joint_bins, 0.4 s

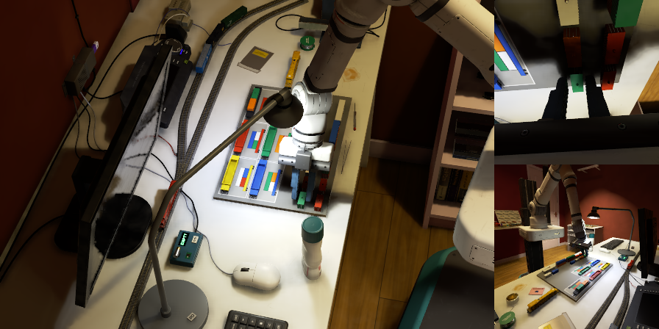R joints -7 46 116 53 31 36, 503 148 34, -8 40 -91, -98 -21 0, 21. Torso joints 417. Base. Camera 68 1209 1421, 31 -59 -75, -90 -43 -4

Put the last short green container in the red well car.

128 128 128 128 128 127 34 128 128 128 128
